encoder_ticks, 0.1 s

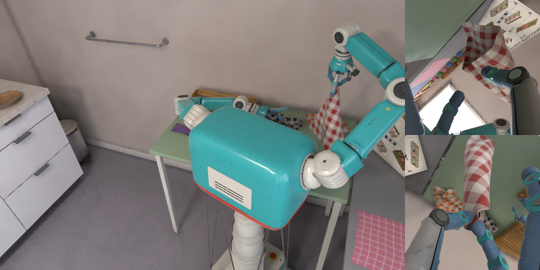R joints 118 48 -69 83 114 -105 -33, 447 -121 437, 14 3 -99, -16 99 1, 0, tips 0 -8 121, 75 0 122, 0 4 120, -75 0 122. L joints 38 62 -45 127 88 -26 -110, 403 88 182, 27 -90 -33, 96 29 -1, 33, tips 0 23 124, 96 0 108, 0 -23 123, -91 0 113. Torso joints 425. Base. Camera -696 -468 1095, 55 55 -62, 65 -75 -9
3393,2599,1261,2997,3340,856,1671,0,0,-8,121,75,0,122,0,4,120,-75,0,122,2480,2756,1532,3495,3050,1749,800,33,0,23,124,96,0,108,0,-23,123,-91,0,113,425,0,0,2048

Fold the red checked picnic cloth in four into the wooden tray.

3408,2595,1234,2981,3360,857,1739,0,0,19,97,76,0,122,0,-29,83,-75,0,122,2480,2755,1531,3495,3049,1750,799,33,0,23,124,96,0,109,0,-24,124,-94,0,110,426,0,0,2048
